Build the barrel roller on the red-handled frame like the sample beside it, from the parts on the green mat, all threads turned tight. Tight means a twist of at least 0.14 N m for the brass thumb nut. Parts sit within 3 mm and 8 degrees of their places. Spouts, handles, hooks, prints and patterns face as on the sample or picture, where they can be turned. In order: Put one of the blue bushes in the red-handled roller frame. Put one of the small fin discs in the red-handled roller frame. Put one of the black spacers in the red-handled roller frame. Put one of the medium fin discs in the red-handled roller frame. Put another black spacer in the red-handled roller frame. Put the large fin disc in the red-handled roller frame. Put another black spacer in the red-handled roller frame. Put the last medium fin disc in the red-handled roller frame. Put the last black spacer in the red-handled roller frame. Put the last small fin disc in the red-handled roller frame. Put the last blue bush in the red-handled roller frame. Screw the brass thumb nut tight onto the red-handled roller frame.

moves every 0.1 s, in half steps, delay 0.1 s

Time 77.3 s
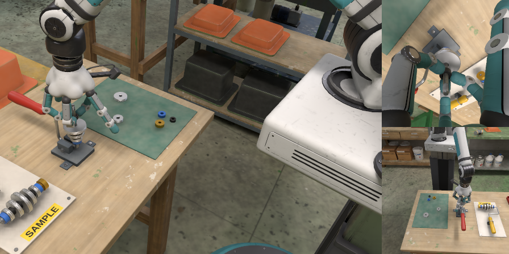C540 R447648422500600500444500417015t500485632i599468641m509512632r491512632l411471645e522517412

R504510500
hold
hold
hold
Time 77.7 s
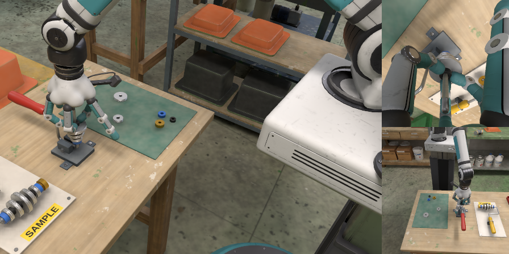C540 R447652421500600500444500417015t500485632i599468641m509512631r491513632l411471645e521519412

R503498501500502500500t500502499m499498499r501499499
Rt500499500i501500500m500499500r500499500
R503498501500502500500m500501500r500501500
Rr500501500
Rt500499499m500501499r499501499
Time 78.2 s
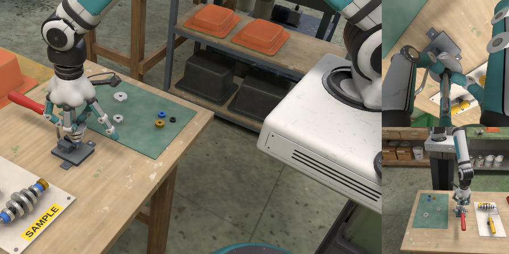C540 R447652421500600500443500418016t500484632i599468641m510513632r490513632l411471645e521519412

R502496499500502500500t500499500i499500501m501501500r499501500
Rt500494500i500500501m503504500r497504500l498499499
R503496501500502500500t500491500i507498495m506507500r495507500l488496493
R504486500t500489501m507509501r493509501l484495491
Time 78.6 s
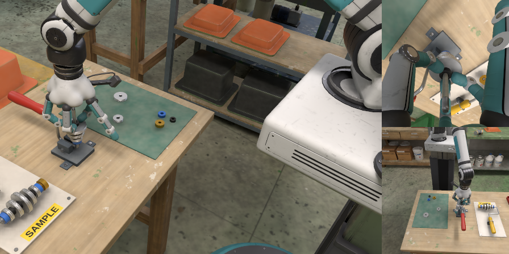C540 R447652421500600500442500418021t500482632i599468641m510515632r489515632l410471645e521519412

R504470500t500490501i511496491m507509501r493509501l485495490
R503446501t500493501l488496491
R503428503i506498494m503504501l495498496
R505424511i504499496l496498496
